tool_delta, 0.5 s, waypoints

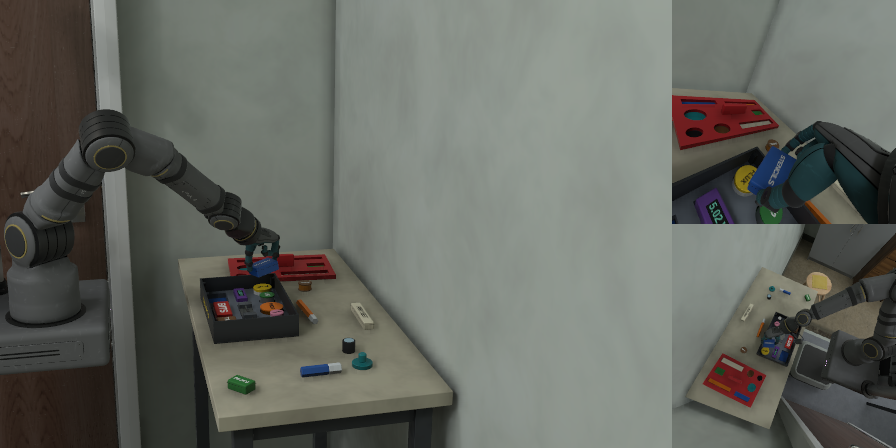R -154 605 1794, -7 93 35, 80 -16 58, 35, tips 13 5 105, 13 69 105, 5 38 53. Base. Camera 703, 0 28 96, 100 -1 0

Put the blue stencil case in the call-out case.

R526454507527504433485t500512499i501489499m500500500 B500500500
